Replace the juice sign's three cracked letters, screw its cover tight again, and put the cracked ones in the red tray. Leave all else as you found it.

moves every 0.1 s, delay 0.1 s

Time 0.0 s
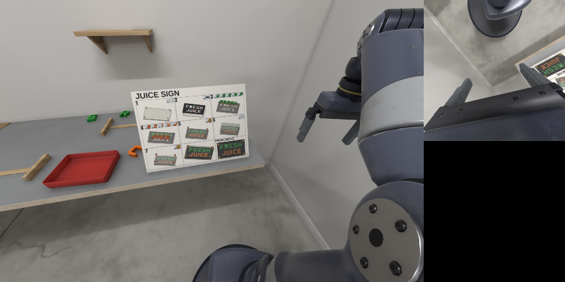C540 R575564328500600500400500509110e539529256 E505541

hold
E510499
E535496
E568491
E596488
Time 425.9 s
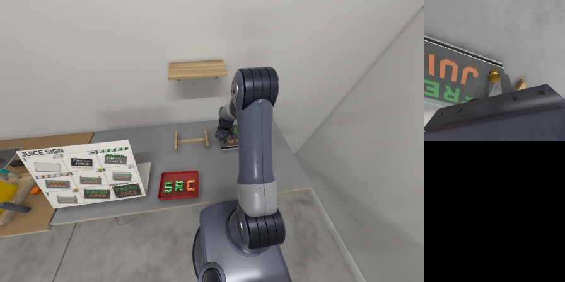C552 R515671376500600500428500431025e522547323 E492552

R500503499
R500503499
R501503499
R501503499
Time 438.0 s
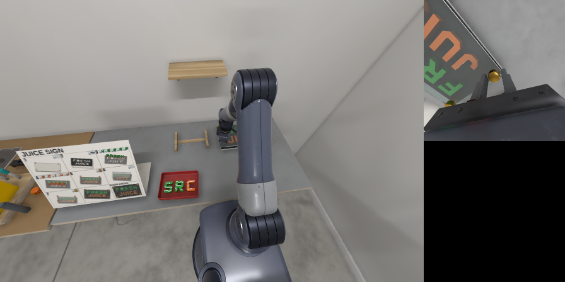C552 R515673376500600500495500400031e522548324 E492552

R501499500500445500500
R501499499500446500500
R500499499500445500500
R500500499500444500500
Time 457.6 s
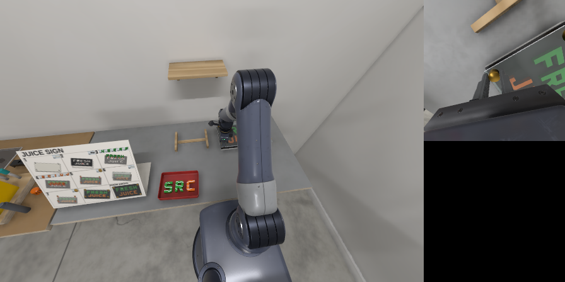C552 R515674376500600500513500599025e522549324 E492552

hold
hold
R500499499500499500517
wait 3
R501499499500499500500
hold
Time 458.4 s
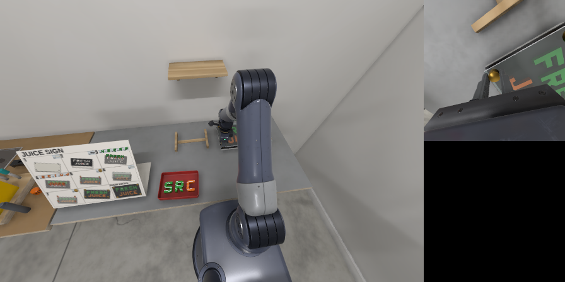C552 R517678379500600499512501599032e524553328 E492552

hold
hold
hold
R500494499
R500486499
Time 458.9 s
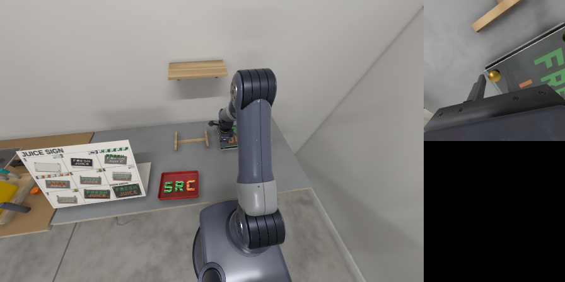C552 R515673376500600499512501599042e522548324 E492552

R499475499
R498465499500500500508
R489460496500499500500
R476460491499499500500
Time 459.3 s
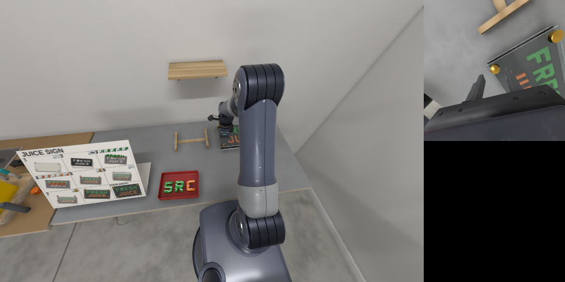C552 R512659375500600500512500599050e522542316 E492552

R467462487498499500500
R463464486497498500500
R462465486497498500500
R461466486497499500500
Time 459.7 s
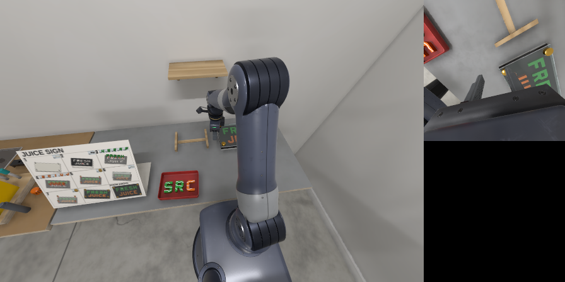C552 R496643370500600496509504600050e516536306 E492552

R461466485497499500500
R461467486498498501500
R461466486498498501500
R462467485497498500500
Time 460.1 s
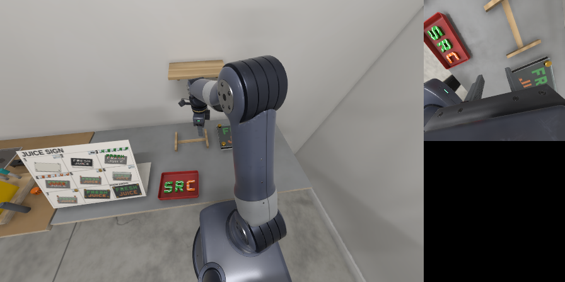C552 R479628363500600493507507600050e512533299 E492552

R461467485497498500500
R460469485497498501500
R458472483496497501500
R457476482495496500500
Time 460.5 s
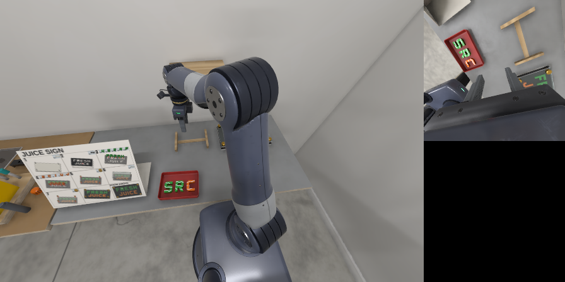C552 R461615357501599488503512599050e506533297 E492552

R455480481494496500500
R453484480493495500500
R453488479492494500500
R453492478491494500500
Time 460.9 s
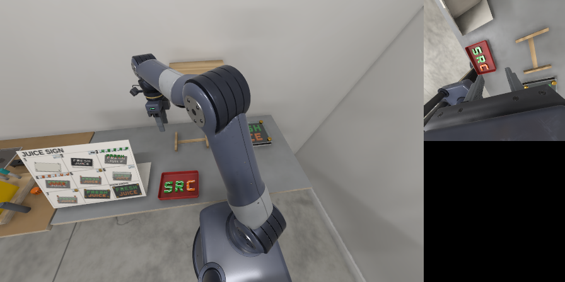C552 R440607348503598478495522597050e495539300 E492552

R457496479492494500500
R462498482493494501500
R472498486494496501500
R482499490496498500500
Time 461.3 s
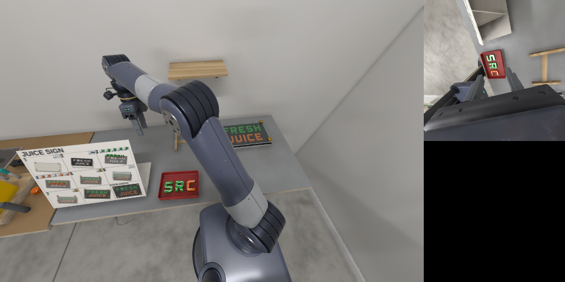C552 R423606341505595468487532594050e484548303 E492552

R491499495498499500500
hold
R501499499
hold
hold
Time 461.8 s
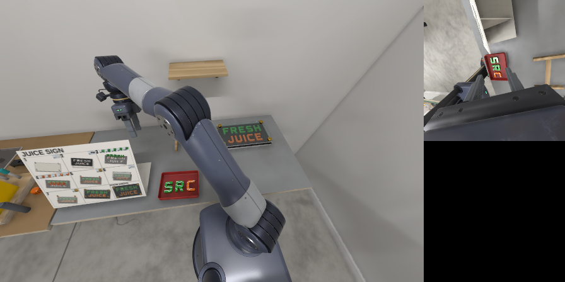C552 R420606339506594467486534593050e481550304 E492552

hold
hold
R502499499
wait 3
B500504500
B500514500
B500528500
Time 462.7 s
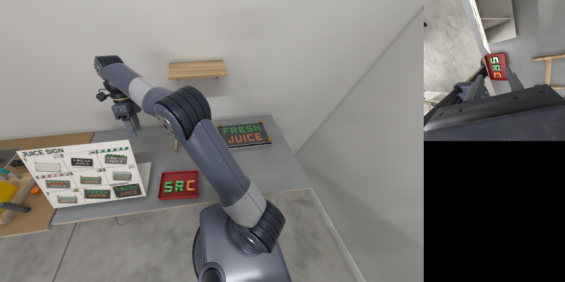C552 R420606339505594467486534593050e479550304 E492552

B500540500
B500549499
B500556499
B500561499
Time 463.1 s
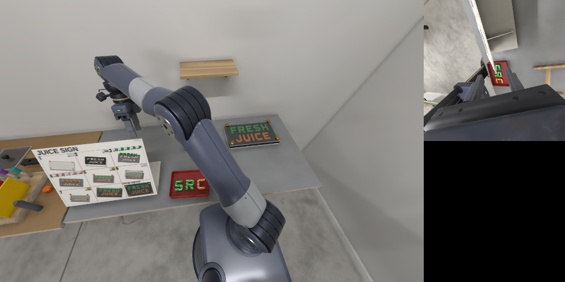C553 R419609341506594467485534593050e477553306 E492552

B500562500
B500560500
B501557499
B501550499
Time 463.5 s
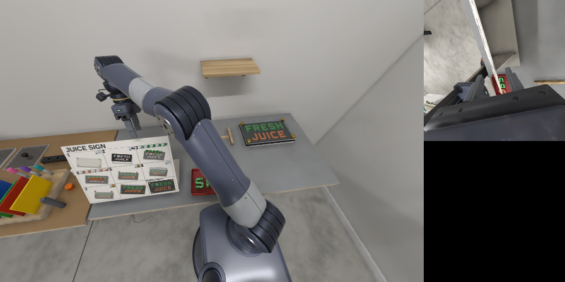C552 R417607343506594467485534593050e475550308 E492552

B500541500
B500530500
B500516500
hold
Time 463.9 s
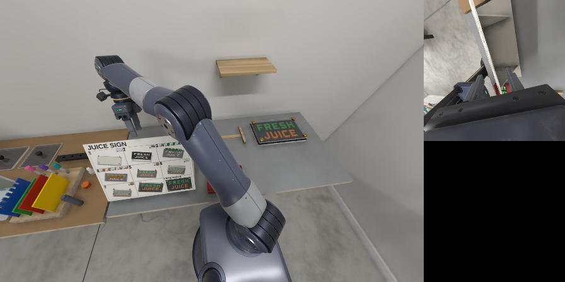C552 R426611342506594467485534593050e487555308 E492552

hold
hold
hold
R500505498498500500486
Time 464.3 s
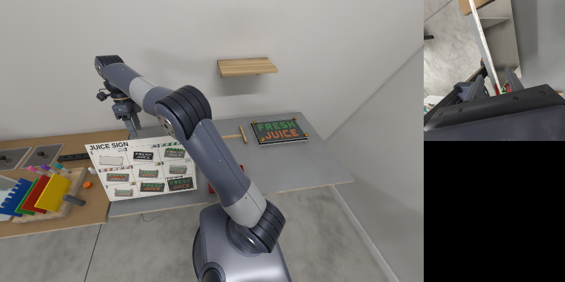C552 R425603347506594467485534593050e486547312 E492552

R501510497496501500500
R501515495494501499500
R500518493493501499500
R501518492493500499500
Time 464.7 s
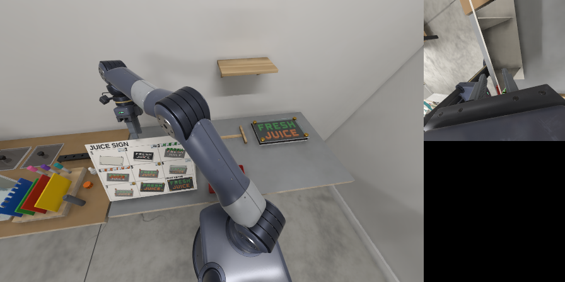C552 R425608345507591460486540590036e485550314 E492552

R502515490493500500500
R503512490494500500500
R503509492496500500500
R502505496
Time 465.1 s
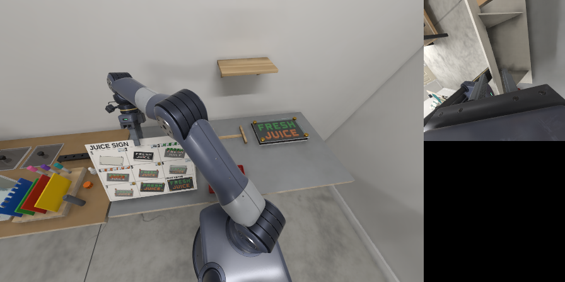C552 R425615342507587452487549586036e484551316 E492552

hold
R501499499
R501499499500500500464
hold
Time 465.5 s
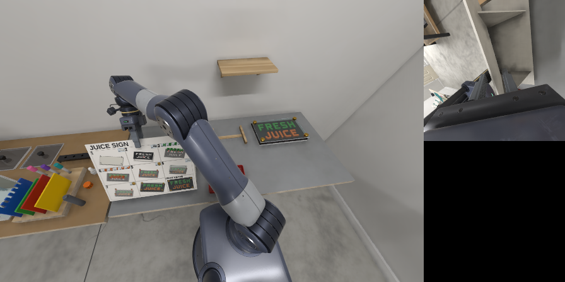C552 R425616341507587451487550586031e484551316 E492552

hold
hold
hold
hold
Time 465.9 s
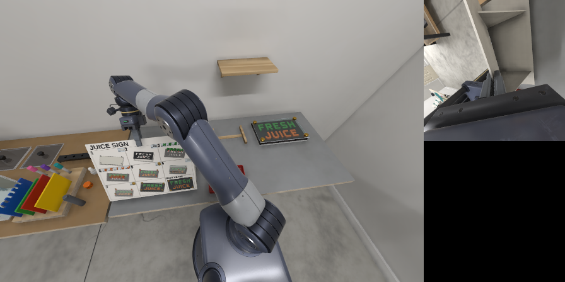C552 R425616341508587451487550586003e484551316 E492552

hold
hold
R502494499501500500500
R502488499503500501500
R501483497504500501500
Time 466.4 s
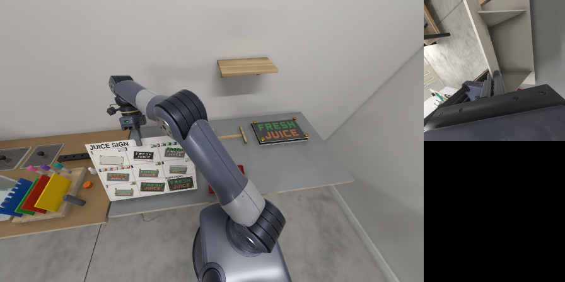C552 R425615341508587452487549586003e485550315 E492552

R502481494505500501500
R502478492507500501500
R502476491508500501500
R502481493506500501500
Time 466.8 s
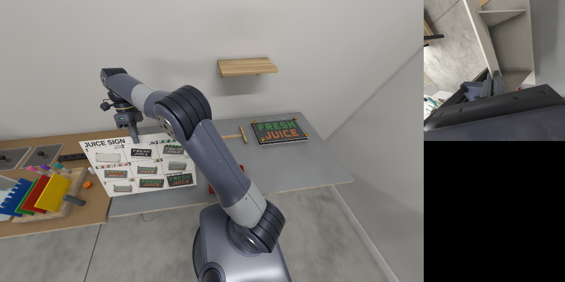C552 R426606339506592461486539591003e488543308 E492552

R502487495504500501500
R501493498
R501496499
hold
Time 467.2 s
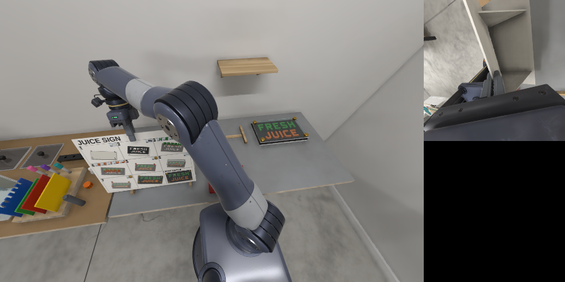C552 R426602337505594466486534593003e490541306 E492552

hold
R511499500
R521499501
R531498502
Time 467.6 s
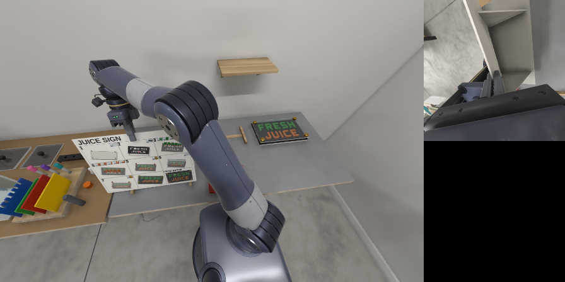C552 R428602338505594466486534593003e493539305 E492552

R537498503
R545498505
R551498505
R554498505
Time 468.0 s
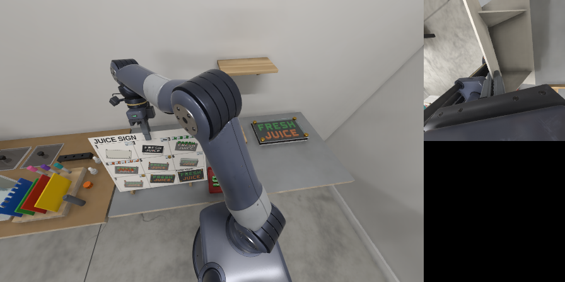C552 R445602340505594466486534593003e505531302 E492552

R554498505
R555498505
R554498505500500499500
R554498505
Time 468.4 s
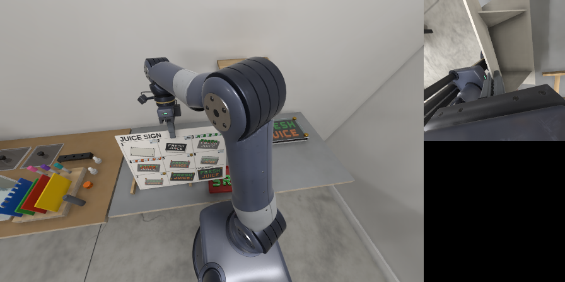C552 R469602342505594466486534593003e517526297 E492552

R554498505
R554498506
R555499506
R555499506
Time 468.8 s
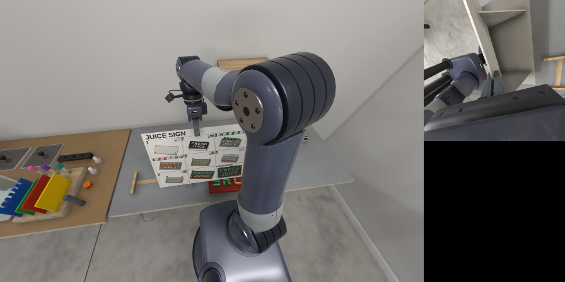C552 R492602345505594466486534593003e526523292 E492552

R555498506
R555498506
R554499505
R554499505
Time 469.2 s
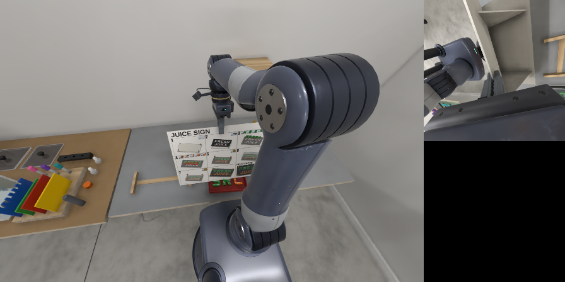C552 R516602348505594466486534593003e532522289 E492552

R554499506
R555499507
R555499507
R554499506
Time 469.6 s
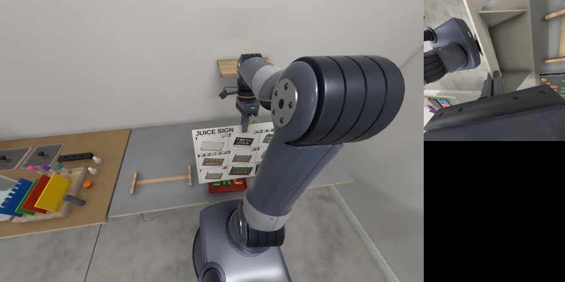C552 R539602351504594466486534593003e536522290 E492552

R554499506
R554498506
R555499506
R555499506
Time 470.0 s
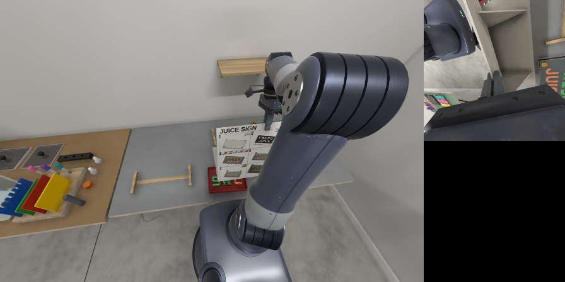C552 R562602353504594466486534593003e542524295 E492552

R555499506
R554499506
R554499506
R554499506
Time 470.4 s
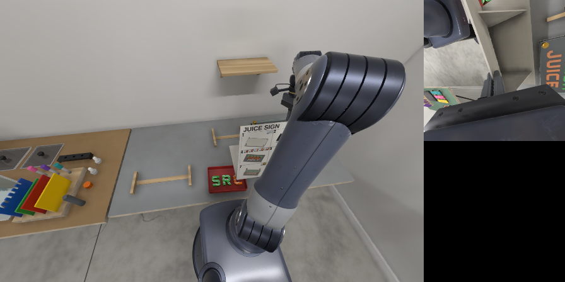C552 R586602356504594466486534593003e551527302 E492552

R554499506
R554499506
R553500506
R548501506499500499500
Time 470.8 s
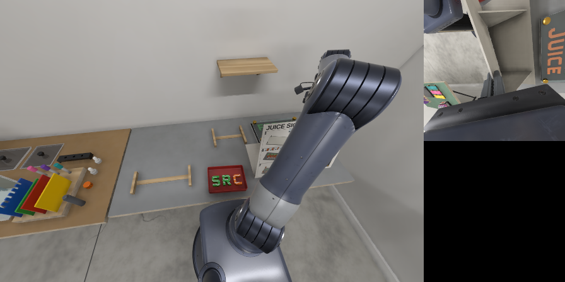C552 R609602359504594466486534593003e563534310 E492552

R541503506498500499500
R530511507496500499500
R518520507493500498500
R508525507492500498500
